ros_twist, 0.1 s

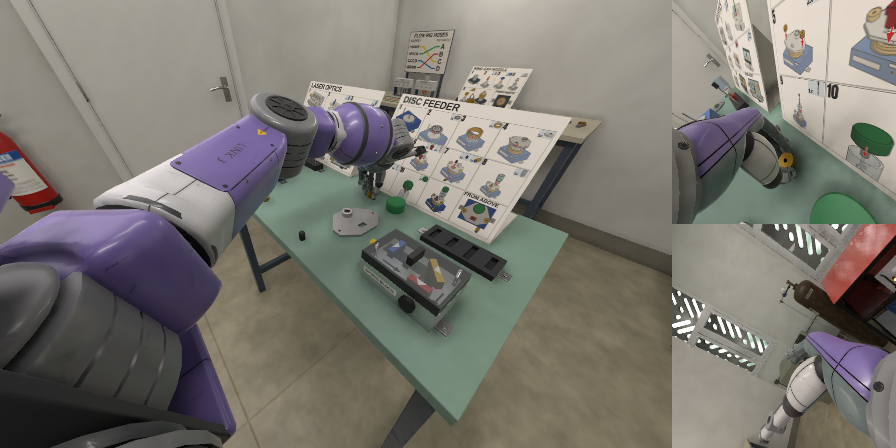R 454 -298 496, 96 27 5, 28 -95 -11, 96, tips 15 -12 123, 21 106 124, 4 106 125, -13 107 122. L 663 473 17, 0 0 -100, -34 -94 0, 18, tips 15 -29 124, 24 -62 126, 6 -62 125, -10 -43 56. Base. Head 49 37. Camera 168 66 376, 52 60 -61, 76 -65 0

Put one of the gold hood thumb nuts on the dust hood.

right_twist: {linear: {x: 0.000, y: 0.000, z: 0.000}, angular: {x: 0.00, y: 0.00, z: 0.00}}
right_gripper: {position: 0.096}
right_thumb: {thumb_x: 0.000, thumb_y: 0.000, thumb_z: 0.000}
right_index: {index_x: 0.000, index_y: 0.000, index_z: 0.000}
right_middle: {middle_x: 0.000, middle_y: 0.000, middle_z: 0.000}
right_ring: {ring_x: 0.000, ring_y: 0.000, ring_z: 0.000}
left_twist: {linear: {x: -0.001, y: 0.001, z: -0.011}, angular: {x: 0.00, y: 0.00, z: 0.00}}
left_gripper: {position: 0.003}
left_thumb: {thumb_x: 0.002, thumb_y: 0.030, thumb_z: 0.009}
left_index: {index_x: -0.001, index_y: -0.019, index_z: 0.001}
left_middle: {middle_x: 0.001, middle_y: -0.017, middle_z: 0.001}
left_ring: {ring_x: 0.000, ring_y: 0.000, ring_z: 0.000}
cmd_vel: {linear: {x: 0.000, y: 0.000}, angular: {z: 0.00}}
head: {pan: 0.00, tilt: 0.00}
